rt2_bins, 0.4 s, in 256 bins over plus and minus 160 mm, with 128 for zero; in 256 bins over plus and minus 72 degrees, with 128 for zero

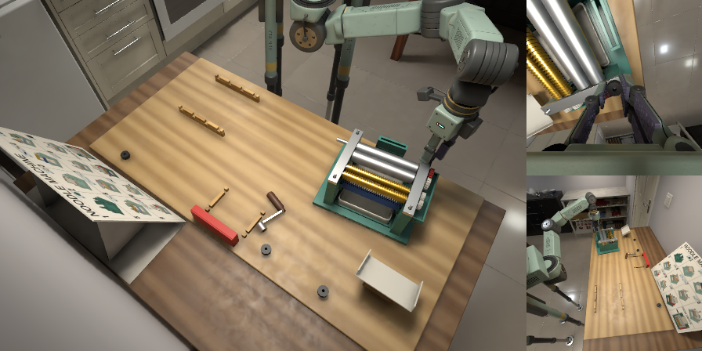R 684 288 160, 0 0 -100, -70 72 0, 23. Base. Camera 1196 -11 795, -54 -9 -83, -12 99 -3

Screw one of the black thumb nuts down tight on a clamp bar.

0 128 128 128 128 128 59 224 128 128 128
